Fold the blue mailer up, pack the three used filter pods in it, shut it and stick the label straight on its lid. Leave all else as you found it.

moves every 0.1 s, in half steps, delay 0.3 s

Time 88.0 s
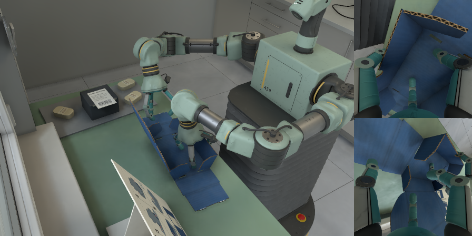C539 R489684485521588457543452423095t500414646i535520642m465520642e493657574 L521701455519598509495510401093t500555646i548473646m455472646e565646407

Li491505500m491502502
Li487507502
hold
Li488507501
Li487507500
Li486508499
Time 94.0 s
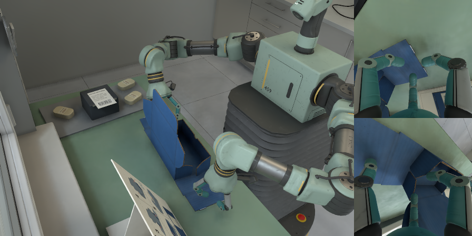C539 R493692487521586454537449422096t500413645i533521640m466524641e495664579 L535700407494599512544514411038t500528632i524486632m478487632e604651377

Li502499501
L497498504
hold
hold
L497508504
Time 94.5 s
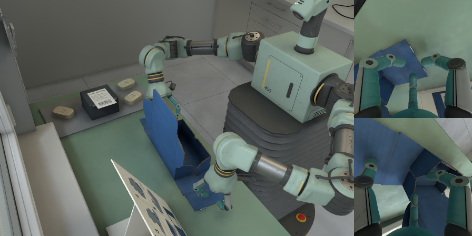C539 R493692487521586454537449422096t500413645i533521640m466524641e495664579 L535701407494599512544514411037t500527632i523487632m477487632e604651377

L498520505500502500500
L499530507
L497532508
L496524514
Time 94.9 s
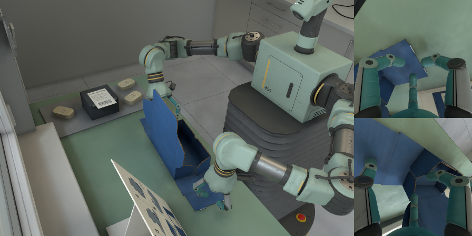C539 R493692487521586454537449422096t500413645i533521640m466524641e495664579 L535701408494599512544514411037t500527632i523487632m477487633e604651377

L491514518
L489504522
L487500523
L491500518
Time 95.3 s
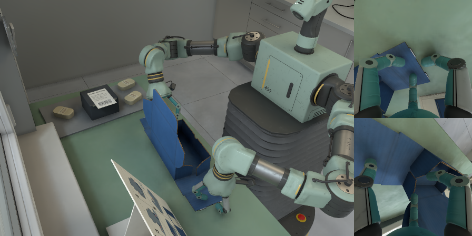C539 R493692487521586454537449422096t500413645i533521640m466524641e495664579 L534706409494599512543514411037t500527632i523487632m477487633e603654377

hold
hold
Lt500496500
hold
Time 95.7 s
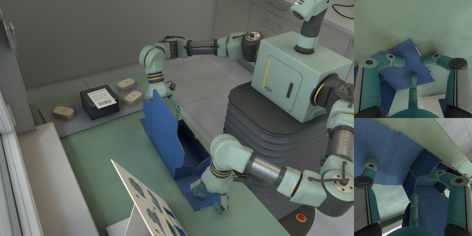C539 R493692487521586454537449422096t500412645i533521640m466524641e495664579 L533706411494599512544514411039t500529633i523487632m477487633e601655378

Lt500495500
L497502506503502501500t500494499
L497496506512502505500
L497490506523500510500
L498484505533500514500t500493498
L498480505538500516500t500492497
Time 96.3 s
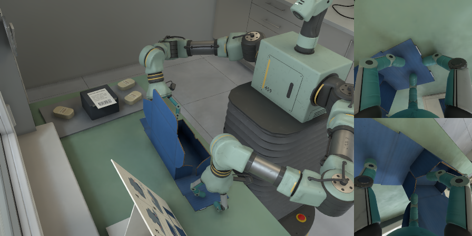C539 R493692487521586454537449422096t500412645i533521640m466524641e495664579 L533706411494599512543514411039t500530633i523487632m477487633e601654378

L498474505539500518500t500491497
L497472506537500519500t500491496
L494470510534502518500t500490496
L493472513529502516500
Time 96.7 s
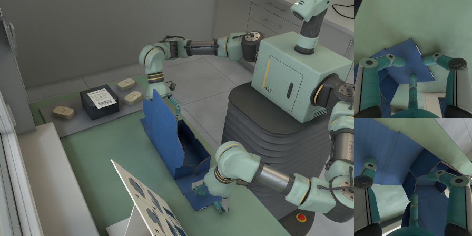C539 R493692487521586454537449422097t500411644i533521640m466523641e496664579 L533704411487595527542530414039t500530634i523487632m477487633e606658377

L491472516525502514500
L493472513522500511500t500499500
R504532503 L493470513519500510500t500505502
L491470516518500509500t500506502
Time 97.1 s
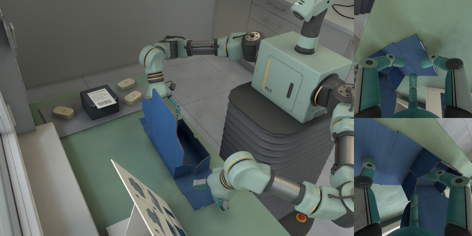C539 R493692487521586454537449422098t500410643i532521640m466523641e496664579 L532699413479588544538548421034t500522631i523487632m477487633e612662376

L487474523
L485480528
L485492528497500499500
L488504524488500495500
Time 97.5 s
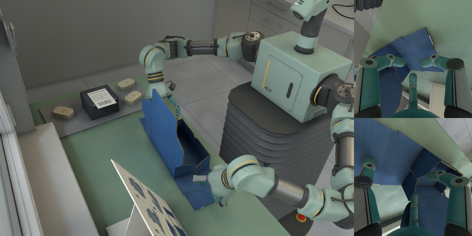C539 R493692487521586454537449422098t500410643i533521640m466524641e495664579 L531695415474581552535558427036t500525632i523487632m477487633e613664376

L492518515477500487500
L496530509466500482500
L499536503459500479500
L501532497460500480500
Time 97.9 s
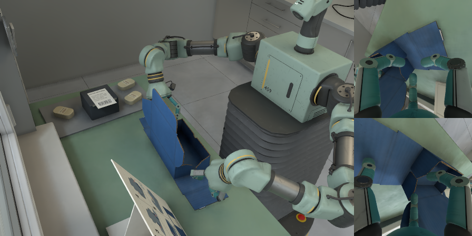C539 R493692487521586454537449422098t500410643i533521640m466524641e495664579 L530694419475582551535557426037t500526632i523487632m477487633e611664376

L498502501482500491500
L497470506506498503500
L492446515519500510500
L488438524518500509500
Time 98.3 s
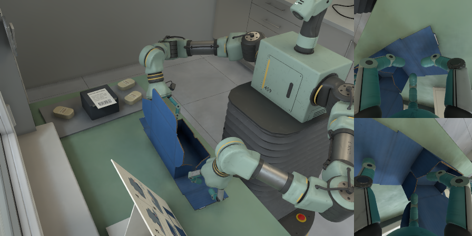C539 R493692487521586454537449422098t500410643i533521640m466524641e495664579 L530699419484593534540538417037t500526632i523487632m477487633e605660378

L483438536506500503500
L477442546495500498500
L474448554482500491500
L470456559475500486500
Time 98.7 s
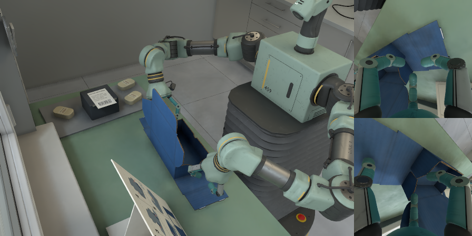C539 R493692487521586454537449422098t500410643i532521640m466524641e495664579 L529692421481589540539545419037t500526632i523487632m477487633e605658377

L468464564469500485500
L466474568470500486500
L465482571473500487500
L464488573479500491500
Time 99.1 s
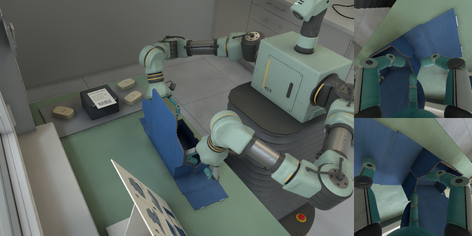C539 R493692487521586454537449422098t500410643i532521640m466524641e495664579 L525684429484593533540536416037t500526632i523487632m477487633e596651380

L464498573488500495500
L468504567497500499500
L480498540503500501500
L494486510
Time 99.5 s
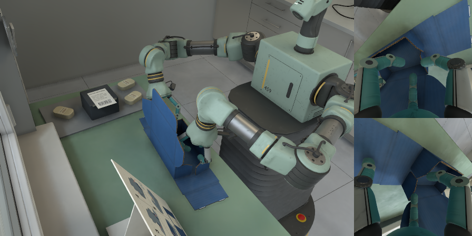C539 R493692487521586454537449422098t500410643i532521640m466524641e495664579 L521682437490597521542523412037t500526632i523487632m477487633e583643389

L503484494
hold
hold
hold
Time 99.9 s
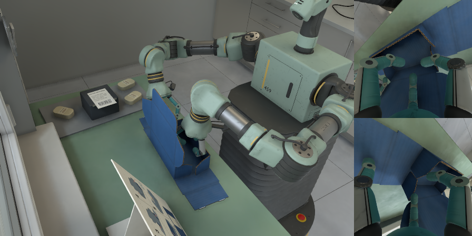C539 R493692487521586454537449422098t500410643i532521640m466524641e495664579 L517681445491598520542522412037t500526632i523487632m477487633e577642394

L498498501
hold
L501494497t500504500i503498500m497498500
L509480479503500501500t500506500i505497500m495497500
L521464455504500503500
L536460422509500504500
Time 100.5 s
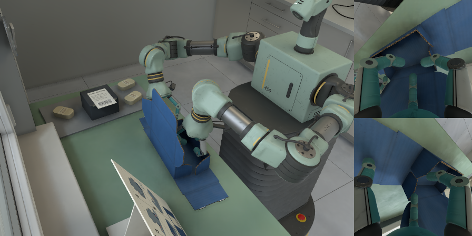C539 R493692487521586454537449422098t500410643i532521640m466524641e495664579 L518680444490597520542522412037t500526632i523487632m477487633e578641393

L550468397513500507500
L560484378517500507500
L564500373521500509500
L560520378521500509500
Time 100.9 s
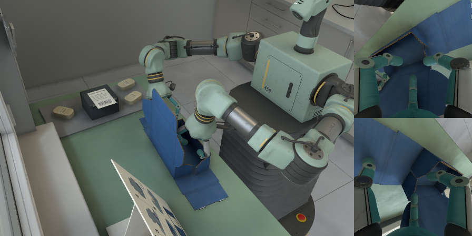C539 R493692487521586454537449422098t500410643i532521640m466524641e495664579 L520676438489597522542524413048t500532632i528484632m473484633e583639389

L552534393521500509500
L538532426515500508500
hold
L508508485
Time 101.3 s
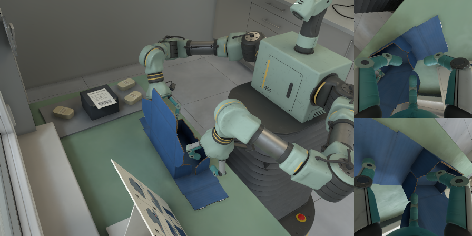C539 R493692487521586454537449422098t500410643i532521640m466524641e495664579 L529675420485594532541535416048t500532632i528484632m472484633e600643378

hold
hold
hold
L498528501487500493500t500496500i496502500m504502500
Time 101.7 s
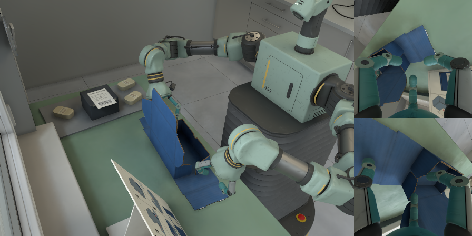C539 R493692487521586454537449422098t500410643i532521640m466524641e495664579 L534679410481591538539542418048t500532632i528484632m472484633e610647375

L498558501477500487500t500495500i495503500
R502532504 L499582503467500484500m504502500
R503532505 L499592503464500483500i500500501m501500500
L499592503467500484500t500499500i499500500m501501500
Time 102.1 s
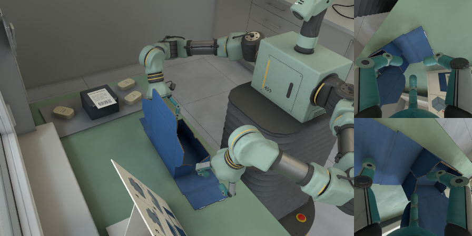C539 R493692487521586454537449422098t500410643i532521640m466524641e495664579 L534681410483592536540540417045t500530632i526485632m474485633e610648375

L498586501472500485500
L500562500
L499534503488500495500
hold
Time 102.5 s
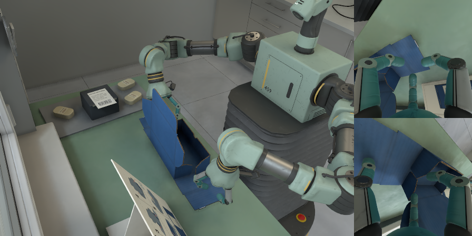C539 R493692487521586454537449422098t500410643i532521640m466524641e495664579 L534695409491598519542521412039t500527632i524486633m476486633e605649376

L499502503
hold
hold
L497508504
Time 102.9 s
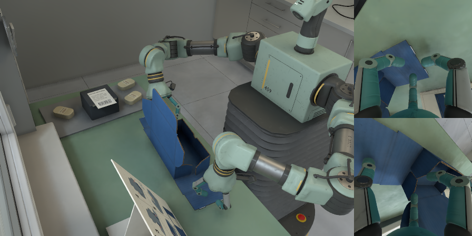C539 R493692487521586454537449422098t500410643i532522640m466524641e495664579 L535702409494599513543514411038t500527632i523486633m477487633e603651377

L498518505500498500500
L497526508
L496526509
L495518512
L492510515
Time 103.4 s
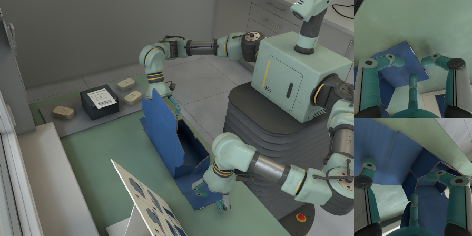C539 R493692487521586454537449422098t500410643i532522640m466524641e495664579 L534703409494599512543514411038t500527632i523486633m477487633e603651377

L491504516
L490502519
hold
Lt500500501
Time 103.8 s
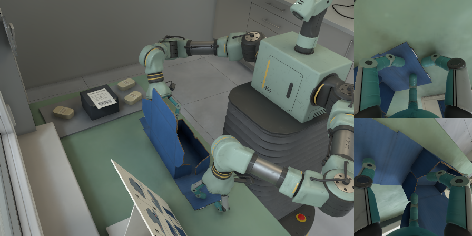C539 R493692487521586454537449422098t500410643i532522640m466524641e495664579 L534706411494599512544514411038t500527632i523486633m477487633e602654378

hold
L497502506t500498501
Lt500497501
hold
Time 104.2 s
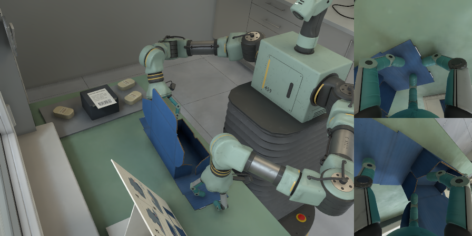C539 R493692487521586454537449422098t500410643i532522640m466524641e495664579 L533706412494599512544513411039t500529632i523486633m477487633e601654378

L497502506503500501500t500496500
L497496506506500503500
L498490505512500505500
L498484505521502509500t500495499
L497480504523502510500
L497482504519500510500t500493498
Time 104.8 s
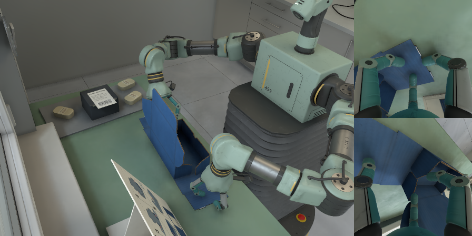C539 R493692487521586454537449422098t500410643i532522640m466524641e495664579 L533705412493599513544515411040t500529634i523486633m477487633e601654378

Lt500493497
L497494506506500503500t500492497
Lt500492496
hold
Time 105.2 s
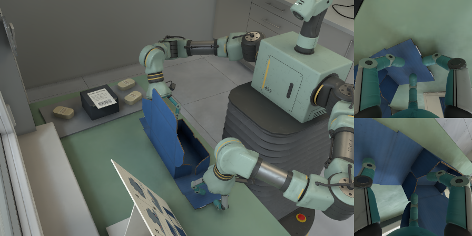C539 R493692487521586454537449422098t500410643i532522640m466524641e496664579 L533703412488597523543526413040t500529635i523486633m477487633e605656377

Lt500492496
L496496509503502501500t500492496
L496488509514502506500t500492496
L495478512527502513500t500491496
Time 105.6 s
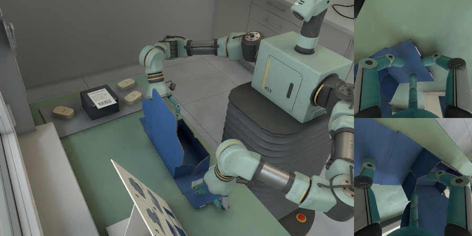C539 R493692487521586454537449422098t500410643i532522640m466524641e496664580 L533703412488596525543527414039t500529634i523486633m477487633e606656377

L495470512540500520500t500491496
L495466512543500522500t500491496
L494466514546500523500e539550497
L492468515543502521500
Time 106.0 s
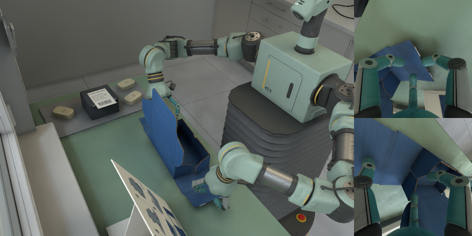C539 R493692487521586454537449422098t500409643i532521640m466523641e496664580 L533701412485594532542535416039t500528633i523486633m477487633e608657376

L492476515533502514500
L495486512519500510500t500498501
Lt500500503
L497498506504500503500t500502504
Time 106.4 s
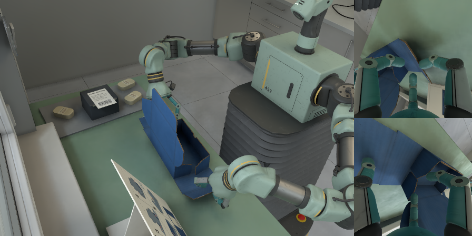C539 R493692487521586454537449422098t500409643i532521640m466523641e496664580 L532695414475582552536558427034t500521628i523486633m477487633e614663375

Lt500504504
Lt500505505
Lt500506505
Lt500505505
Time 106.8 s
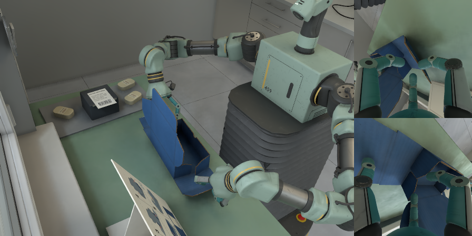C539 R493692487521586454537449422098t500409643i532521640m466523641e496664580 L532694414472578556534563430034t500521629i523486633m477487633e616666375

Lt500505504
Lt500504504
hold
hold
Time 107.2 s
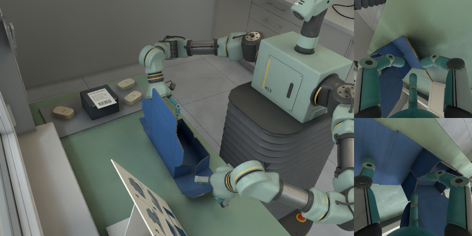C539 R493692487521586454537449422098t500409643i532521640m466523641e496664580 L532694414472578556534563430037t500526632i523486633m477487633e616665375

Lt500501503
L495502512
L492496515503500501500t500500503
L490490523505500502500t500499502
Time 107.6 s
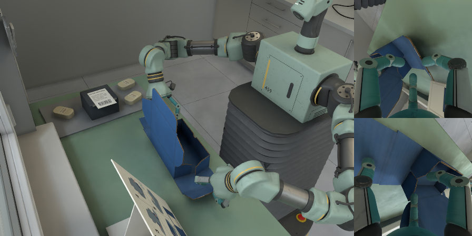C539 R493692487521586454537449422098t500409643i532521640m466523641e496664580 L532694414472578556535562430039t500529633i523486633m477487633e616665375

L485486531
L483488536t500498502
L481494537499502498500
L483502536494502497500
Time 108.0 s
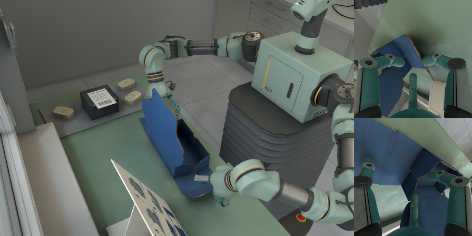C539 R493692487521586454537449422098t500409643i532521640m466523641e496664580 L532692415472578556535563431039t500529633i523486633m477487633e615665375

L485516531487502493500
L488528524481500490500t500506505
L493542513472500485500t500508506
L497550504467500484500t500512508
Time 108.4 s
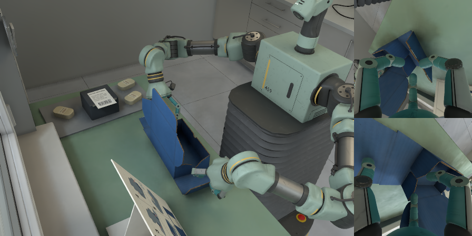C539 R493692487521586454537449422098t500409643i532521640m466523641e496664580 L530690419473579555535562430034t500522630i523486633m477487633e612664376

L498546501473500487500t500515510
L500524500485500492500t500508504
hold
Lt500497498
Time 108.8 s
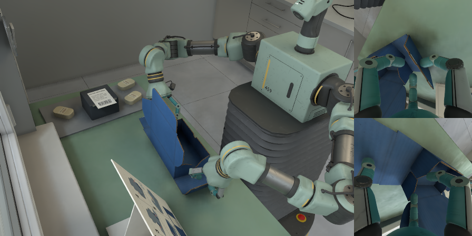C539 R493692487521586454537449422098t500409643i532522640m466524641e496664579 L529696420479587544539548422039t500528635i523486633m477487633e608662377

Lt500495496
Lt500495496
Lt500496497
Lt500497498
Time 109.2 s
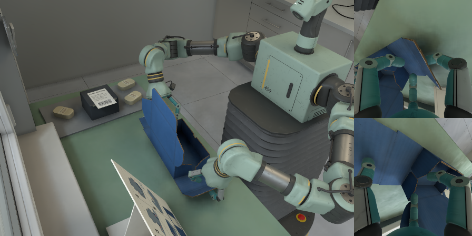C539 R493692487521586454537449422098t500409643i532522640m466524641e496664579 L530698420481590540540544420041t500531636i523486633m477487633e606661377

hold
Lt500498499
hold
L498502501495500498500
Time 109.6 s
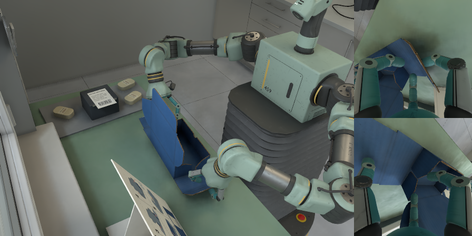C539 R493692487521586454537449422099t500409643i533522640m466524641e496664579 L530698420481590540540544420038t500527632i523486633m477487633e606661377

L499512498482500491500
L501512497478500489500
L499490503494500497500
L496462509512500505500t500501501
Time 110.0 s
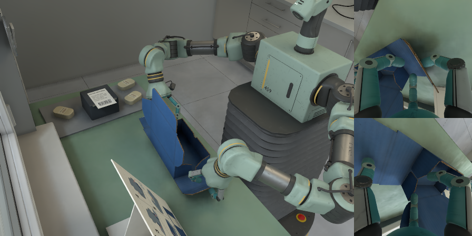C539 R493692487521586454537449422099t500409643i533522640m466524641e496664579 L530698419481590539540544419037t500526632i523486633m477487633e606661377

L491442518521500509500
L485436528
L481438537505500502500
L477442546494500497500
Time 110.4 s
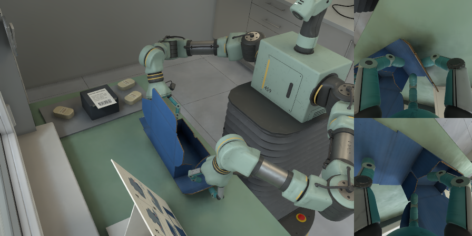C539 R493692487521586454537449422099t500409643i533523640m466523641e495664579 L530697420482591536540540418038t500527632i523486633m477487633e604659378

L473450555482500491500
L469458562473500487500
L468466567469500485500
L465474571469500485500t500498499
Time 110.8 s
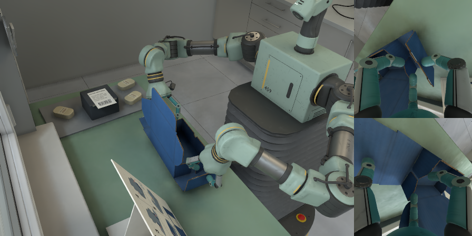C539 R493692487521586454537449422100t500409643i534523640m466523641e496664580 L527688424481590540540544420039t500528633i523486633m477487633e602656378

L465484571473500487500
L464490573479500491500t500500499
L464500573491500496500t500501500
L469502562500500500500
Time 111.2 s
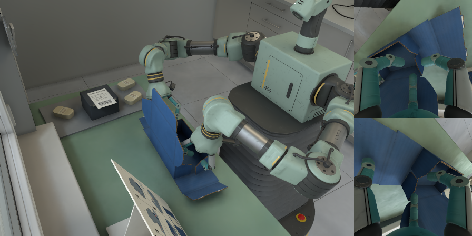C539 R493692487521586454537449422098t500409643i532522640m466524641e495664579 L522682434488596524543527414038t500527633i523486633m477487633e589646385

L484496533
L497486506
R504532503 L503484494
hold
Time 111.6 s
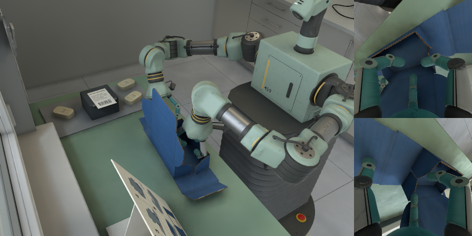C539 R493692487521586454537450422098t500409643i532522640m466524641e495664579 L518682444491598519543521412038t500527632i523486633m477487633e578642393

hold
hold
hold
L509480479503500501500t500505500i505498500m496497500
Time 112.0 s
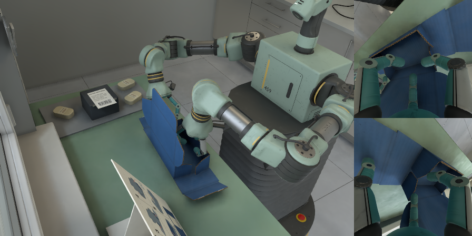C539 R493692487521586454537449422098t500409643i532522640m466524641e496664579 L518680444490597520543522413038t500527632i523486633m477487633e578641393

L520464453504500503500
L538458419509500504500i504498500
L550468394513500507500m498499500
L561484380517500507500
L562500374521500509500
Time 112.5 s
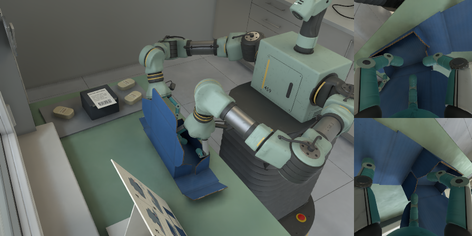C539 R493692487521586454537450422098t500409643i532522640m466524641e495664579 L519677440489597521543524413046t500531632i527485633m474484633e580640391

L561520380522500511500
L554534392522500511500
L538532426
hold
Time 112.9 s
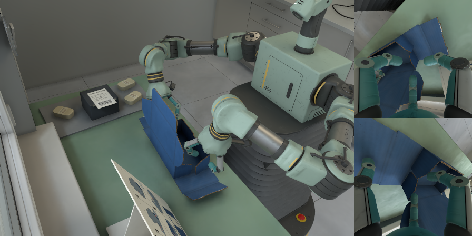C539 R493692487521586454537449422098t500409643i532522640m466524641e496664579 L528675422485594530542534415048t500532632i528484633m472484633e595641381

L506508486503500501500
hold
hold
hold
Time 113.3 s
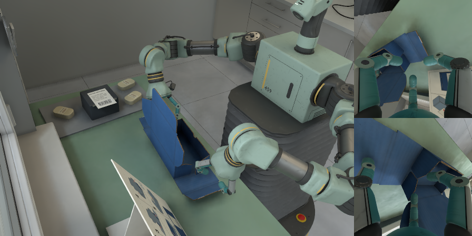C539 R493692487521586454537449422098t500409643i532522640m466524641e496664580 L534679411481591538540542419048t500532632i528484633m472484633e609647375

R502532504 L497532504500500500500t500496500i496502500m504502500
R503532505 L498564505t500495500m504503500
R501532506 L497590508t500496500i496502500
R500532509 L495596512i500501500m500501500
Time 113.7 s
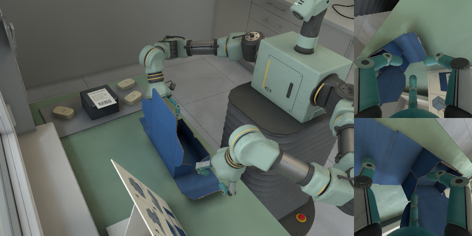C539 R493692487521586454537449422098t500409643i532522640m466524641e496664579 L534679410481591538540542419048t500532632i528484633m472484633e610648375

L491588521497500499500t500499500i499501500m501500500
R500532509 L486578530494500497500m501500500
R500532509 L480560540486500494500
L478542543479500491500
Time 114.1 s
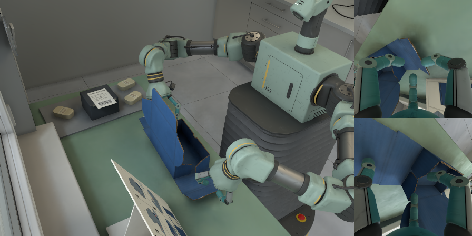C539 R493692488521586454537450422098t500410643i532522640m466524641e496664580 L534692411481590538540543419040t500528632i524486633m476486633e611654375

L477526546477500490500
L478512543478500489500
L483496536493500495500
L485476528508500503500
